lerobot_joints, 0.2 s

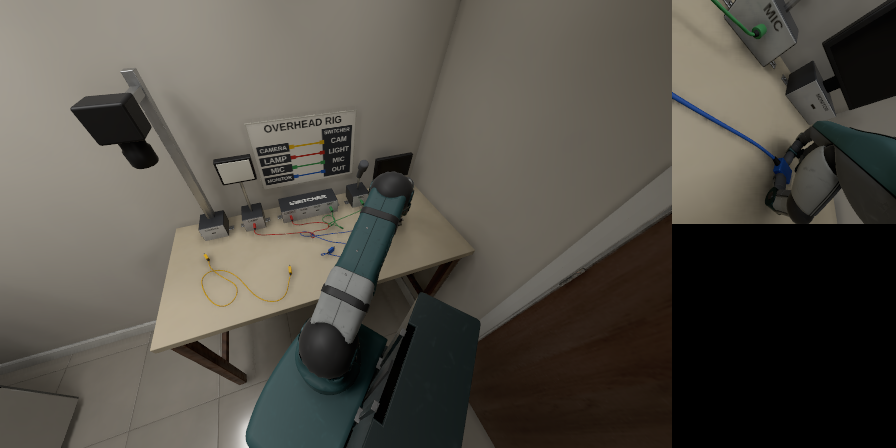R joints 86 59 80 0 -29, 109 -694 859, -29 -15 -95, 46 -89 0, 7, tips 19 31 106, 18 62 108, 6 43 66. Torso joints 677. Base. Head -59 47. Camera -19 104 1629, 36 -59 -73, -86 -52 0
{"j1.pos": 85.7, "j2.pos": 59.0, "j3.pos": 79.9, "j4.pos": 0.3, "j5.pos": -29.5, "grip.pos": 7, "thumb_x.pos": 18.6, "thumb_y.pos": 31.0, "thumb_z.pos": 106.0, "index_x.pos": 18.5, "index_y.pos": 61.9, "index_z.pos": 107.8, "middle_x.pos": 6.2, "middle_y.pos": 43.4, "middle_z.pos": 66.3, "t1.pos": 677.0, "forward.pos": 0.0, "left.pos": 0.0, "turn_left.pos": 0.0, "pan.pos": -58.8, "tilt.pos": 46.6}

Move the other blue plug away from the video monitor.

{"j1.pos": 85.7, "j2.pos": 59.0, "j3.pos": 79.8, "j4.pos": 0.3, "j5.pos": -29.5, "grip.pos": 0, "thumb_x.pos": 17.7, "thumb_y.pos": 35.4, "thumb_z.pos": 103.1, "index_x.pos": 19.9, "index_y.pos": 53.3, "index_z.pos": 102.8, "middle_x.pos": 6.2, "middle_y.pos": 43.4, "middle_z.pos": 64.0, "t1.pos": 677.0, "forward.pos": 0.0, "left.pos": 0.0, "turn_left.pos": 0.0, "pan.pos": -58.8, "tilt.pos": 46.6}
